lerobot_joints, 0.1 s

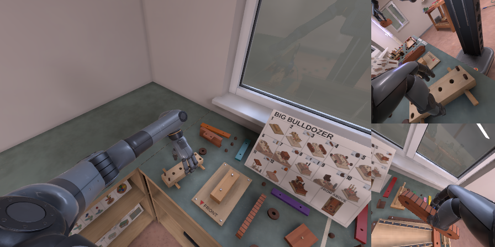R joints -32 43 48 138 44 -93 36, 321 -555 344, 0 -1 -100, 76 -65 1, 13, tips 16 32 123, 25 61 124, 6 61 125, -14 61 121. L joints 35 34 -28 66 82 -94 -99, 543 237 58, -1 0 -100, 45 90 -1, 78, tips 17 0 124, 28 -94 125, 6 -94 125, -17 -95 121. Torso joints 766. Base. Head 24 42. Camera 127 34 727, 68 30 -67, 41 -91 0
{"right_j1.pos": -31.6, "right_j2.pos": 43.5, "right_j3.pos": 48.2, "right_j4.pos": 138.2, "right_j5.pos": 44.2, "right_j6.pos": -93.0, "right_j7.pos": 35.5, "right_grip.pos": 14, "right_thumb_x.pos": 16.3, "right_thumb_y.pos": 31.8, "right_thumb_z.pos": 123.3, "right_index_x.pos": 24.8, "right_index_y.pos": 61.4, "right_index_z.pos": 124.4, "right_middle_x.pos": 5.6, "right_middle_y.pos": 61.4, "right_middle_z.pos": 124.5, "right_ring_x.pos": -13.8, "right_ring_y.pos": 60.6, "right_ring_z.pos": 120.9, "left_j1.pos": 34.7, "left_j2.pos": 34.1, "left_j3.pos": -28.0, "left_j4.pos": 65.8, "left_j5.pos": 81.8, "left_j6.pos": -93.9, "left_j7.pos": -99.3, "left_grip.pos": 81, "left_thumb_x.pos": 17.0, "left_thumb_y.pos": 0.2, "left_thumb_z.pos": 123.7, "left_index_x.pos": 27.8, "left_index_y.pos": -93.6, "left_index_z.pos": 125.0, "left_middle_x.pos": 5.6, "left_middle_y.pos": -94.0, "left_middle_z.pos": 124.6, "left_ring_x.pos": -16.9, "left_ring_y.pos": -94.5, "left_ring_z.pos": 121.0, "t1.pos": 765.7, "forward.pos": 0.0, "left.pos": 0.0, "turn_left.pos": 0.0, "pan.pos": 23.9, "tilt.pos": 41.9}

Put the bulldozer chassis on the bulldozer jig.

{"right_j1.pos": -31.6, "right_j2.pos": 43.5, "right_j3.pos": 48.3, "right_j4.pos": 138.3, "right_j5.pos": 44.3, "right_j6.pos": -93.1, "right_j7.pos": 35.5, "right_grip.pos": 0, "right_thumb_x.pos": 18.5, "right_thumb_y.pos": 60.3, "right_thumb_z.pos": 112.1, "right_index_x.pos": 23.9, "right_index_y.pos": 44.0, "right_index_z.pos": 117.6, "right_middle_x.pos": 5.6, "right_middle_y.pos": 53.6, "right_middle_z.pos": 121.4, "right_ring_x.pos": -13.8, "right_ring_y.pos": 55.2, "right_ring_z.pos": 118.8, "left_j1.pos": 35.0, "left_j2.pos": 32.5, "left_j3.pos": -29.0, "left_j4.pos": 62.3, "left_j5.pos": 80.7, "left_j6.pos": -92.0, "left_j7.pos": -101.6, "left_grip.pos": 81, "left_thumb_x.pos": 17.0, "left_thumb_y.pos": -0.8, "left_thumb_z.pos": 123.7, "left_index_x.pos": 27.8, "left_index_y.pos": -92.6, "left_index_z.pos": 125.0, "left_middle_x.pos": 5.6, "left_middle_y.pos": -93.1, "left_middle_z.pos": 124.6, "left_ring_x.pos": -16.9, "left_ring_y.pos": -92.9, "left_ring_z.pos": 121.0, "t1.pos": 765.8, "forward.pos": 0.0, "left.pos": 0.0, "turn_left.pos": 0.0, "pan.pos": 23.9, "tilt.pos": 41.9}
